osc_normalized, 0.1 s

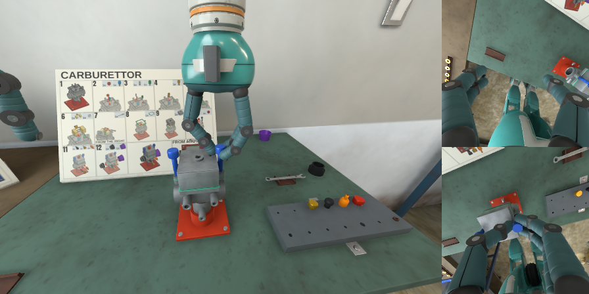R 405 -41 169, 1 0 -100, -27 -96 0, 3, tips 0 -10 144, 12 7 145, -12 11 146. L 370 238 221, 0 -1 -100, 35 -94 1, 95, tips 0 56 146, 12 -55 147, -12 -56 147. Base. Head -9 29. Camera 199 -14 284, 87 -13 -48, -15 -99 0

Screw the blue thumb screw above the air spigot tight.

[0.003, -0.002, 0.000, 0.003, -0.006, -0.335, 1.00, 0.000, 0.000, 0.000, 0.000, 0.000, 0.000, 0.000, 0.000, 0.000, 0.000, 0.000, 0.000, 0.000, 0.000, 0.000, -0.50, 0.000, 0.000, 0.000, 0.000, 0.000, 0.000, 0.000, 0.000, 0.000, 0.000, 0.000, 0.000, 0.000, 0.000]
